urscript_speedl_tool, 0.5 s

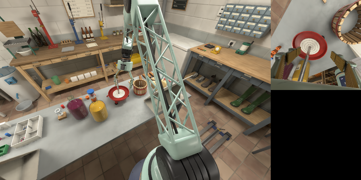R -121 662 744, -14 92 -37, 94 0 -34, 140. Camera 1589, 0 69 72, 100 0 0

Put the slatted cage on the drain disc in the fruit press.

speedl(in_tool([0.125, 0.163, -0.085, 0.07, 0.47, 0.20]), a=5)
rq_move(0)
